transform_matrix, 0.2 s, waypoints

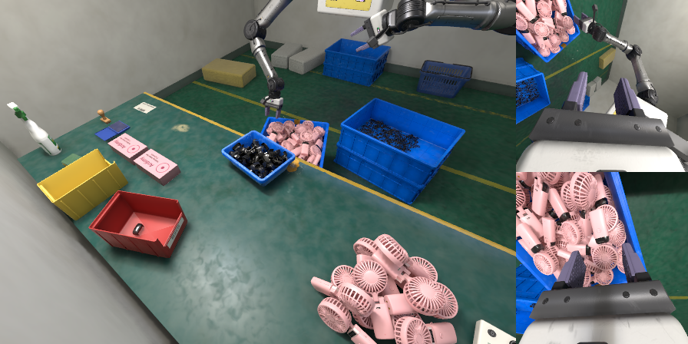R 347 -246 615, 29 3 -96, 13 -99 0, 60. L 384 185 1101, -7 -82 -57, -5 -57 82, 46. Base. Camera 1329 505 1437, -50 -47 -73, -62 78 -8
right matrix: 0.949 0.134 0.285 0.347 0.129 -0.991 0.035 -0.246 0.287 0.004 -0.958 0.615; gripper: 0.060
left matrix: 0.996 -0.051 -0.075 0.384 -0.090 -0.569 -0.817 0.185 -0.001 0.821 -0.571 1.101; gripper: 0.046
base: 0.000 0.000 0.000

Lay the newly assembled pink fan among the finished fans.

right matrix: 0.949 0.134 0.284 0.348 0.130 -0.991 0.036 -0.246 0.287 0.003 -0.958 0.642
left matrix: 0.996 -0.049 -0.074 0.383 -0.089 -0.571 -0.816 0.186 -0.002 0.819 -0.573 1.101
